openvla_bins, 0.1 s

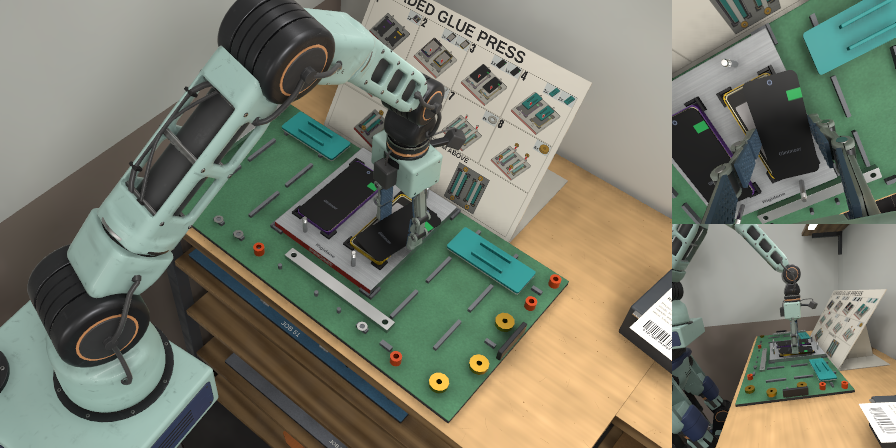R 104 -2 1378, -1 63 78, 60 62 -50, 64. Base. Camera 1137, 1 -62 -78

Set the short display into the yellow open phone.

125 126 130 128 122 120 101 128 128 128
